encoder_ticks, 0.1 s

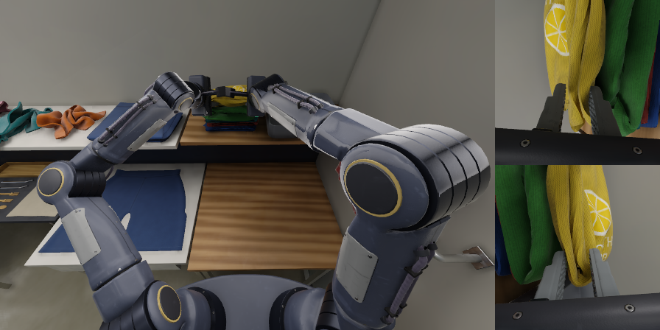R joints -53 33 -35 79 -20 21 -62, 651 -3 1305, 85 21 -48, 50 0 87, 25. L joints 31 55 97 84 -103 66 -45, 651 119 1305, 84 -25 -49, -50 0 -86, 25. Torso joints 593. Base. Head 0 47. Camera 54 1 1607, 68 0 -73, 0 -100 0
1447,2419,1652,2941,1823,2291,1348,25,2398,2676,3153,3000,872,2801,1539,25,593,0,0,2048,2049,2584

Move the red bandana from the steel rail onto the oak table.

1400,2388,1618,2986,1803,2290,1370,25,2429,2658,3180,3043,885,2816,1559,25,594,0,0,2048,2049,2584
